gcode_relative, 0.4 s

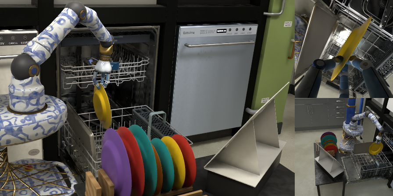R 493 294 572, -12 0 -99, 99 -1 -12, 0, tips 0 -9 146, 6 4 146, -5 4 146. Base. Camera -203 -1510 1264, 45 82 -36, 89 -46 6

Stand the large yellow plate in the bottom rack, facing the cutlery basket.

G91 G1 X2.3 Y1.4 Z-18.6 A0.0 B0.0 C0.0 S10.1
